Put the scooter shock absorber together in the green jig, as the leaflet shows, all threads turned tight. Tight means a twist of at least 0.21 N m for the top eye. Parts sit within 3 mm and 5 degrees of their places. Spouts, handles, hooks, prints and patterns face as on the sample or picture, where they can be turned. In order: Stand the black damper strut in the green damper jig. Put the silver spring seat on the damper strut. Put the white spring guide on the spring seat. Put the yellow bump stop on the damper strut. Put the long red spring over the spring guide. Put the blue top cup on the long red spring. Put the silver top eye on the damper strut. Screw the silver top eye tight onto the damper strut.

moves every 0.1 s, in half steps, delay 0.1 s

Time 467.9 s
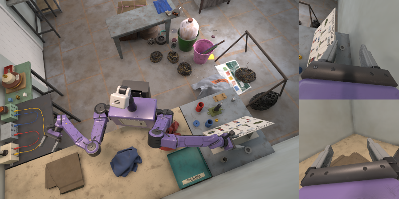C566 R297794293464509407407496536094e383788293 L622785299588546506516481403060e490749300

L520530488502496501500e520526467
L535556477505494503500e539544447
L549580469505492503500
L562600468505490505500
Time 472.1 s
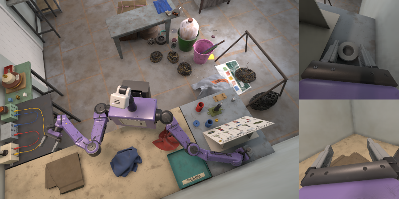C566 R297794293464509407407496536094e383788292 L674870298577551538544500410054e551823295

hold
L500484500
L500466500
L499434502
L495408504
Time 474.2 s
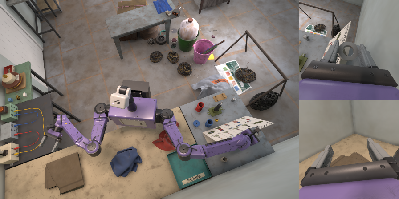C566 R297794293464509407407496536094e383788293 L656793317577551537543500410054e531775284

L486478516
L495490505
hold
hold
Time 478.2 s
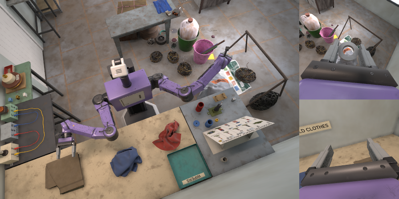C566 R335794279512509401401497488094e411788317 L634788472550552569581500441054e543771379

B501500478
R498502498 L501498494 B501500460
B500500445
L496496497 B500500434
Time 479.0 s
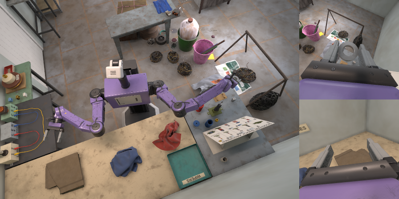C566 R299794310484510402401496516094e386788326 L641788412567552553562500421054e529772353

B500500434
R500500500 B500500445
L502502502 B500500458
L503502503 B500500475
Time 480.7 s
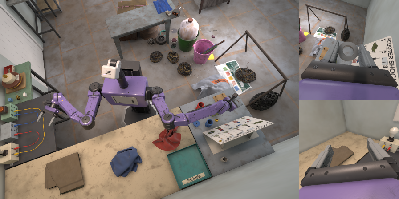C566 R280794339464509407407496535094e366788339 L635788371577551538544500410054e511772332

E634503
E655503
E667504
E671504
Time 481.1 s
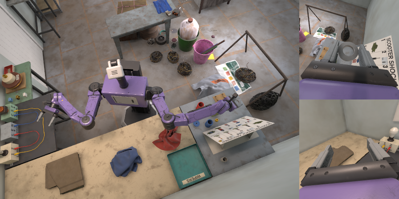C566 R280794339464509407407496535094e366788339 L635788371577552538544500410054e511772332

E666504
E652503
E630502
E600502
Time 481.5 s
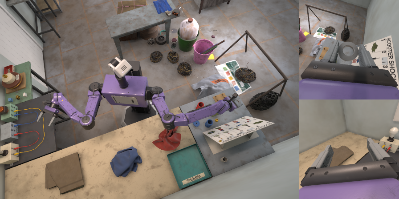C566 R280794339464509407407496535094e366788339 L635788371577552538544500410054e511772332

E566501
hold
hold
hold
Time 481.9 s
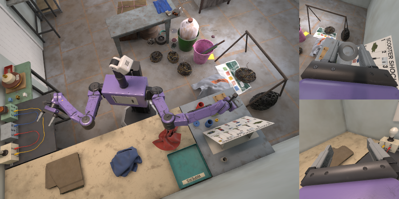C566 R280794339464509407407496535094e366788339 L635788371577552538544500410054e511772332

hold
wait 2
L498502500
L491510506500494500500
L483524513500488500500
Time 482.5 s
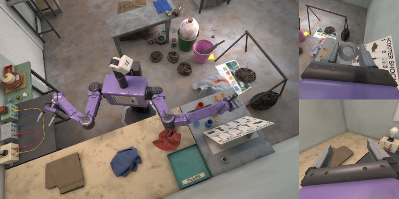C566 R280794339464509407407496535094e366788339 L635788371577552538544500410054e511772332

L467548523500476500500
L452566531500468500500
L443578535500460500500
L443578537500460500500
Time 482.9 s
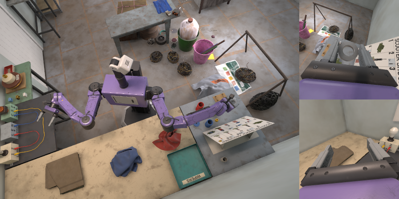C566 R280794339464509407407496535094e366788339 L630795374572551547555500416054e509780329

L452566531500466502500
L465548523500476502500
L481526513
L491512506500494500500
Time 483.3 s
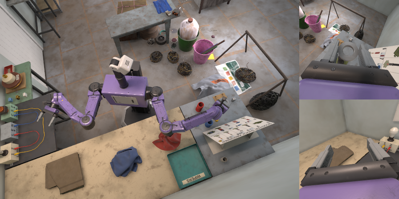C566 R280794339464509407407496535094e366788339 L621807379561551561571500429054e507793326

hold
hold
hold
L503502514500500500504
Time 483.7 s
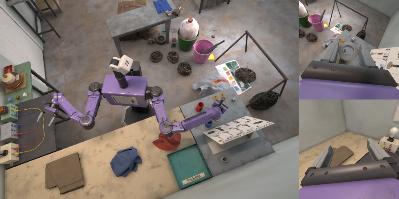C566 R280794339464509407407496535094e366788339 L620808380559551562573500431054e507795326

L507510527e514488505
L508540531
L508570523
L503594512
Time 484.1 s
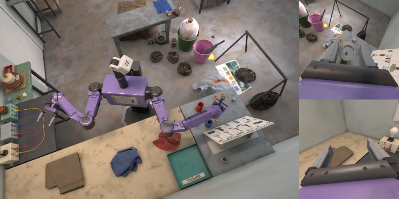C566 R280794339464509407407497535094e366788339 L621812384559552562573500431054e509794326

L501596504
L500582500
L500564500
L500548500
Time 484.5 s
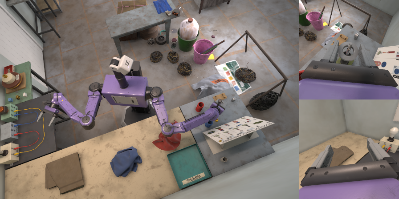C566 R280794339464509407407496535094e366788339 L621828385559551563573500431054e509802326

L498544500
L498544499
L500552498e500518502
L500566500e501528504
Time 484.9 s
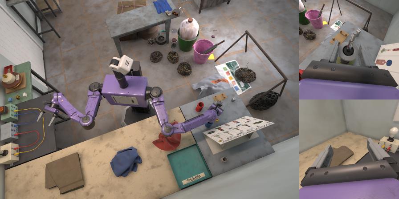C566 R280794339464509407407496535094e366788339 L621836385559551562573500431054e509807326

L500580500
L498578500
L500566498
L500548500
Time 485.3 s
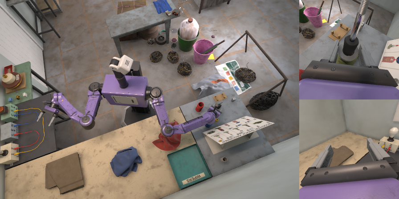C566 R280794339464509407407496535094e366788339 L621850385559551563573500431054e509813327

L498534500
L499520502
hold
L500502500
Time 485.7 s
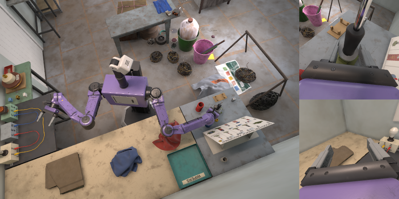C566 R280794339464509407407496535094e366788339 L621855385559551562573500431054e509818328

hold
hold
L500500500498500500520
hold
L500500500
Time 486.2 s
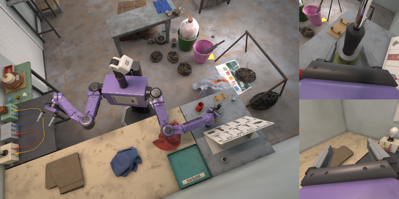C566 R280794339464509407407496535094e366788339 L621855385559552562573500431074e509818328

hold
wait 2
L489494488
L477486473
L456472449
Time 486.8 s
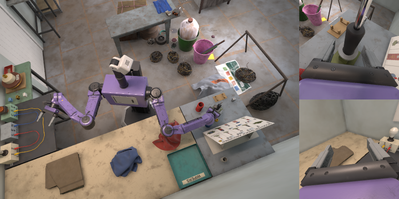C566 R280794339464509407407496535094e366788339 L620855384559552562573500431074e508817328

L446456435502502500482
L457428428500506500500e436464483
L481402433500512500500e459444486
L505384439500516500500e482424488
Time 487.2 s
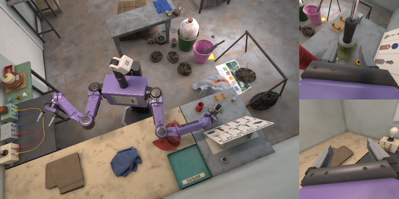C566 R280794339464510407407496536094e366788339 L612846373560552561571500429056e498815325

L518380442500518500500e492424492
L522380439500520500500
L519380435500520500500
L515382430502522500500
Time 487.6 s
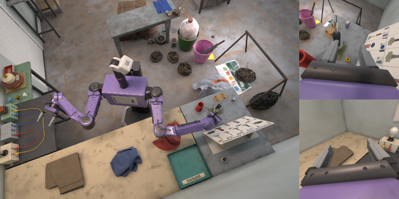C566 R280794339464509407407497535094e366789339 L615825362567552553563500422056e495802324

L512386427502520500500
L508390419500522500500
L504396412500522500500
L498404403500524498500e493466504
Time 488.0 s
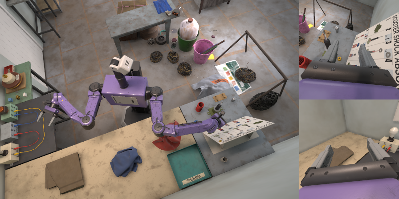C566 R280794339464509407407496535094e366789339 L617805349573552544552500415056e494791324

L490412395500524498500e490478502
L481426385500524500500e488480503
L476438380500524500500e490488502
L468456376500524500500e489504499
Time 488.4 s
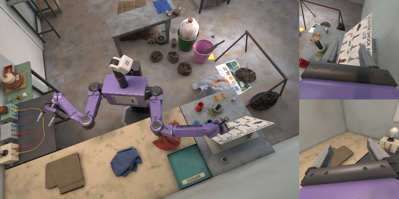C566 R280794339464509407407496535094e366788339 L615790330579552534539500408056e493786325

L462472374500522500500
L455494371500522500500
L453512372500522500500
L458534375500524500500
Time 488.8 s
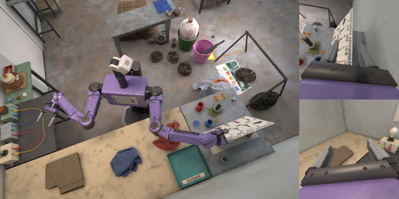C566 R280794339464509407407496535094e366788339 L608785307582552523526500404056e491786325

L465554381498526500500
L480580396498528500500
L494600413498530500500
L508616434500530500500
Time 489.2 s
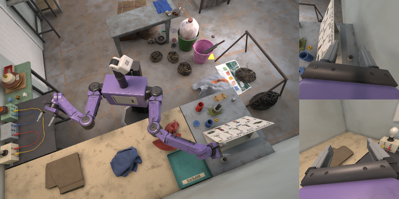C566 R280794339464509407407496535094e366788339 L602796287585552509511500401056e488791324

L518624450500528500500
L525628469500526500500
L532630481500524500500
L535630493500522498500
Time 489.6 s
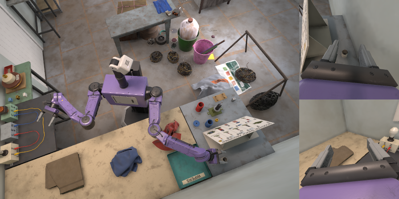C566 R280794339464509407407496535094e366788339 L605817278585552495494500400056e487800323

L539628498498522499500
L538622505498520500500e523524502
L540610510500518500500e533512500
L532588511500514500500e529508501
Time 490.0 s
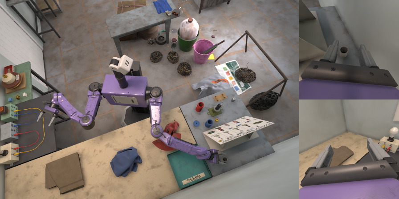C566 R280794339464509407407496535094e366788339 L612840278584552484481500402056e490807324

L523566511500510500500
L512534505
L505516503
hold
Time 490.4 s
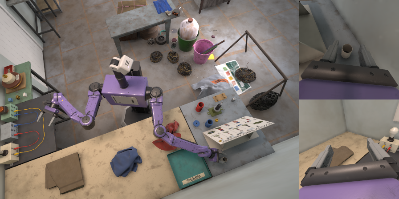C566 R280794339464509407407496535094e366788339 L616851279583552479476500403056e494808324

hold
L504510499
L508522500
L514536498
L516542500
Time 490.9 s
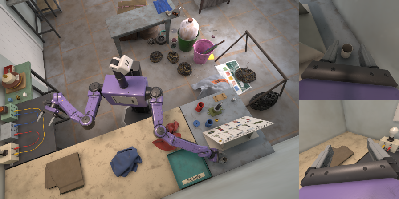C566 R280794339464509407407496535094e366788339 L616852279583552479476500403056e495810324

L516542496
L512536499
L510528498
L508524498
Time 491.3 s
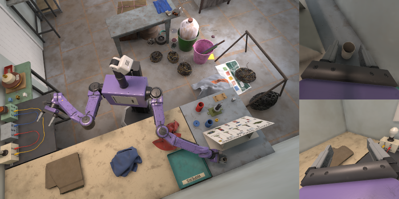C566 R280794339464509407407496535094e366788339 L619860278583552479476500403056e499815325

L506514499
L504508499500502500476
L500500500
L500496500
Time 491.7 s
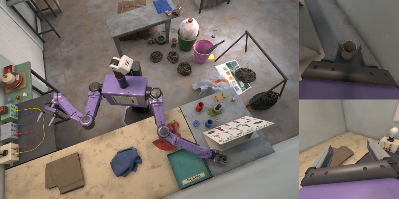C566 R280794339464509407407496535094e366788339 L620863278583552479476500403038e501817326

L500496500500500500494
L500498500
hold
hold
